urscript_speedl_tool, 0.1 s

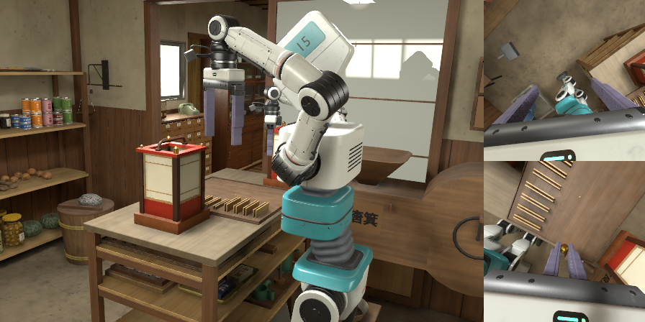R 134 367 1817, 0 100 0, 13 0 99, 17. L -44 173 1054, 0 100 0, -52 0 85, 128. Base. Camera 604, 1 22 98, 100 -3 0

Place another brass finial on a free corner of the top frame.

speedl(in_tool([0.000, 0.000, 0.000, 0.00, 0.00, 0.00]), a=5) # right
rq_move(255) # right
speedl(in_tool([0.000, 0.000, 0.000, 0.00, 0.00, 0.00]), a=5) # left
rq_move(0) # left
set_base([0.000, 0.000, 0.03])
